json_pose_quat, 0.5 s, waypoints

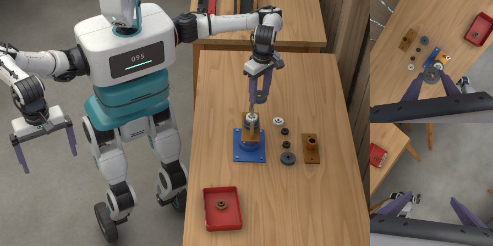R 472 -407 1193, 0 0 -100, 0 -100 0, 128. L 401 346 1060, 0 1 -100, 23 -97 -1, 55. Camera 1532 -491 2301, -64 31 -70, 45 89 -2
{"right": {"position": [0.472, -0.407, 1.193], "rotation": [0.000, 1.000, 0.000, 0.000], "gripper": 0.128}, "left": {"position": [0.401, 0.346, 1.060], "rotation": [0.004, -0.993, -0.117, -0.002], "gripper": 0.055}}

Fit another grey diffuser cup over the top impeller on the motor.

{"right": {"rotation": [0.000, 1.000, -0.001, 0.000]}, "left": {"position": [0.407, 0.318, 1.024], "rotation": [0.000, -0.993, -0.117, 0.000], "gripper": 0.045}}
